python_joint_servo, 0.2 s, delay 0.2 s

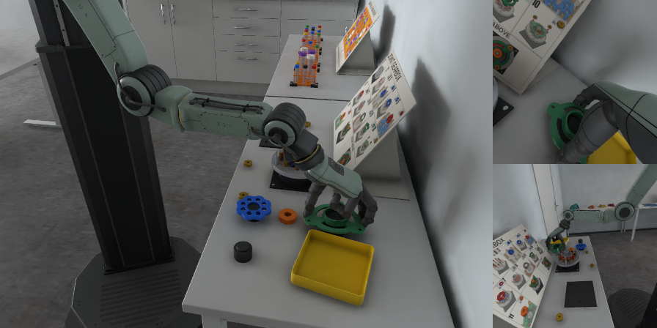R joints -50 22 71 10 -58 -18, 459 523 36, 1 0 -100, 43 90 0, 106, tips 20 -6 149, 31 117 151, 8 119 150, -13 51 67. Torso joints 730. Base. Camera 1046 167 603, -81 20 -54, 25 97 -2
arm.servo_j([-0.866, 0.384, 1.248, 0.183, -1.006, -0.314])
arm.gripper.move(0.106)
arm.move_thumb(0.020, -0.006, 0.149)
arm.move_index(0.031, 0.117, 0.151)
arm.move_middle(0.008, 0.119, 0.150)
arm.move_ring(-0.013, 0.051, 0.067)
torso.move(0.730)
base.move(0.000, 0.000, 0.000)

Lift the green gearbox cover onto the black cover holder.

arm.servo_j([-0.857, 0.380, 1.269, 0.189, -1.025, -0.321])
arm.gripper.move(0.091)
arm.move_thumb(0.020, 0.012, 0.152)
arm.move_index(0.030, 0.110, 0.152)
arm.move_middle(0.008, 0.110, 0.151)
